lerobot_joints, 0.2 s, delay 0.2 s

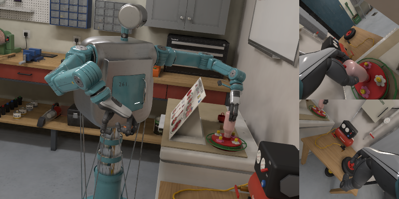R joints 82 43 -44 51 87 -87 -50, 600 -379 261, 0 0 -100, 61 79 0, 26, tips 16 18 107, 16 75 108, 6 44 74. L joints 75 78 -74 94 106 -55 -35, 477 402 166, 0 1 -100, -73 69 1, 48, tips 16 -15 124, 24 -78 125, 6 -78 125. Torso joints 355. Base. Camera 1360 -918 682, -72 62 -29, 62 77 10
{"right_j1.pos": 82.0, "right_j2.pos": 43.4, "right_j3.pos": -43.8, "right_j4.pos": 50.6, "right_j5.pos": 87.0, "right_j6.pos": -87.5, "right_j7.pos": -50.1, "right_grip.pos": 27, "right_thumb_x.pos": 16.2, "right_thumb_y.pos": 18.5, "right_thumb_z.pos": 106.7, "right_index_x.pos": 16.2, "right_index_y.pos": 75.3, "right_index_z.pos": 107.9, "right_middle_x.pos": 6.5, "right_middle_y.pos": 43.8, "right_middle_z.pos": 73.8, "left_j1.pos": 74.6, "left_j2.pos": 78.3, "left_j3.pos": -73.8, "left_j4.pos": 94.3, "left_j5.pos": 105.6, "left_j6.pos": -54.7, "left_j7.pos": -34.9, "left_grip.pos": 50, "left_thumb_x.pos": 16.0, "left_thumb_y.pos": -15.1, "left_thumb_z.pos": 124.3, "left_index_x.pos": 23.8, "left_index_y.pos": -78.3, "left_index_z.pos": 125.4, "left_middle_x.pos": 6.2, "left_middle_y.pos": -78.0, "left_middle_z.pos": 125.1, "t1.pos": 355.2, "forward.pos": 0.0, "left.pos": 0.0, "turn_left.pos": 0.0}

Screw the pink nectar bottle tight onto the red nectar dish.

{"right_j1.pos": 82.2, "right_j2.pos": 43.2, "right_j3.pos": -43.9, "right_j4.pos": 50.1, "right_j5.pos": 86.9, "right_j6.pos": -87.5, "right_j7.pos": -50.3, "right_grip.pos": 27, "right_thumb_x.pos": 16.1, "right_thumb_y.pos": 18.6, "right_thumb_z.pos": 106.7, "right_index_x.pos": 15.9, "right_index_y.pos": 75.4, "right_index_z.pos": 107.9, "right_middle_x.pos": 6.5, "right_middle_y.pos": 43.8, "right_middle_z.pos": 73.9, "left_j1.pos": 77.1, "left_j2.pos": 60.6, "left_j3.pos": -69.8, "left_j4.pos": 65.2, "left_j5.pos": 116.8, "left_j6.pos": -90.0, "left_j7.pos": -89.4, "left_grip.pos": 34, "left_thumb_x.pos": 16.0, "left_thumb_y.pos": -36.8, "left_thumb_z.pos": 120.4, "left_index_x.pos": 22.7, "left_index_y.pos": -66.6, "left_index_z.pos": 123.6, "left_middle_x.pos": 6.2, "left_middle_y.pos": -66.3, "left_middle_z.pos": 122.4, "t1.pos": 355.0, "forward.pos": -0.1, "left.pos": 0.1, "turn_left.pos": 0.0}
